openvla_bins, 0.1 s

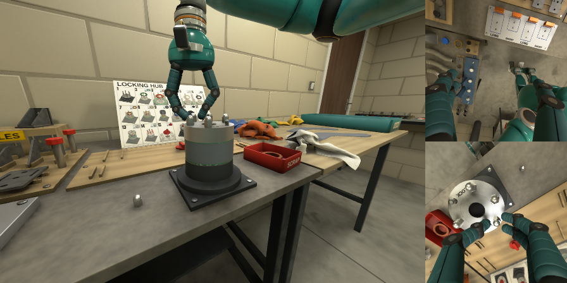R -42 -63 309, 0 97 26, -100 -1 2, 18, tips 0 -18 145, 12 17 146, -12 17 146. L -460 -190 -229, 0 97 26, 77 -17 62, 126, tips 0 75 145, 12 -74 147, -12 -74 147. Base. Head -40 15. Camera 1021, 0 -97 -26

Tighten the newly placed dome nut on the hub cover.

128 128 128 128 86 116 38 128 128 128 128 128 128 128 128 128 128 128 128 128 128 128 255 128 128 128 128 128 128 128 128 128 128 128 128 128 128
